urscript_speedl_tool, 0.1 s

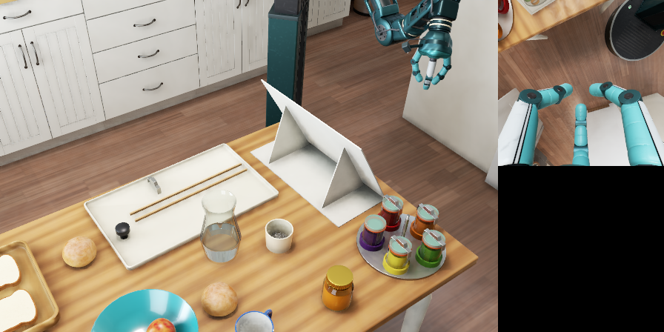R 526 867 1406, 0 100 0, 30 0 95, 30, tips 0 -23 153, 20 12 152, -20 12 153. Base. Camera 1155, 0 65 76, 100 0 0

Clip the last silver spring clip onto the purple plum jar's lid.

speedl(in_tool([0.000, 0.000, 0.000, 0.00, 0.00, 0.00]), a=5)
rq_move(203)
set_thumb([0.000, 0.000, 0.000])
set_index([0.000, 0.000, 0.000])
set_middle([0.000, 0.000, 0.000])
set_base([-0.291, -0.008, 0.66])
